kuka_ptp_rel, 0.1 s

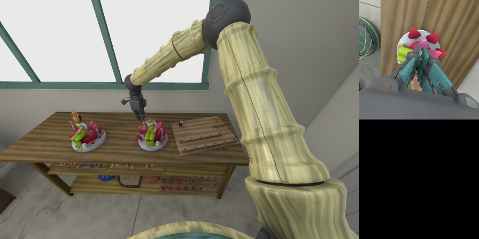R joints 128 9 36 88 -41 -54 -23, 821 -5 214, 5 2 -100, 92 -38 3, 5. Torso joints 641. Base. Head -19 38. Camera 132 -28 703, 75 -25 -61, -32 -95 0

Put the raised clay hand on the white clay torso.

PTP_REL {A1 -0.17, A2 -0.51, A3 -0.09, A4 -0.29, A5 0.03, A6 -0.28, A7 0.15}
GRIP(0.0)
